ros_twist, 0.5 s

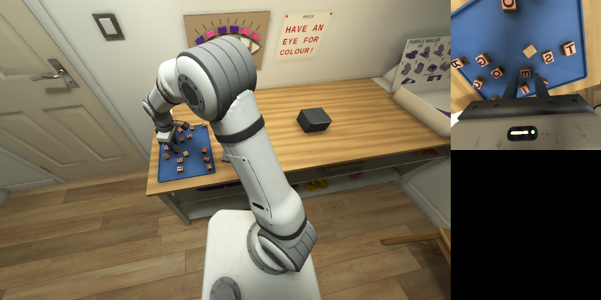R 427 400 58, 1 0 -100, -100 9 -1, 32. Camera -3 152 620, 59 2 -80, 3 -100 0

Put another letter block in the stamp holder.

twist: {linear: {x: 0.002, y: 0.002, z: -0.047}, angular: {x: 0.00, y: 0.00, z: 0.00}}
gripper: {position: 0.032}
